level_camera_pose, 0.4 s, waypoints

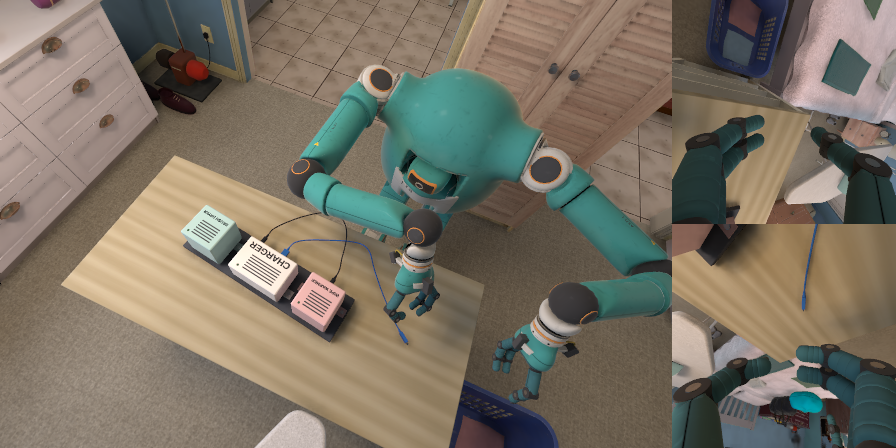R 217 747 172, 7 86 -50, 88 18 43, 24, tips 0 -21 129, 12 20 131, -12 20 130. L 419 753 42, -15 87 -47, -9 -49 -87, 51, tips 0 39 146, 12 -29 147, -12 -30 147. Base. Camera 1752, 6 88 47, 100 -7 0
R554687293507586450588518543024t500500500i500500500m500500500 L605688260485587453491451413051t500500500i500500500m500500500 B500500500

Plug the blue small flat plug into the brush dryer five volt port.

Ri500501500 L605688260485587453491451413036t500491500i500508500m500508500 B497525497
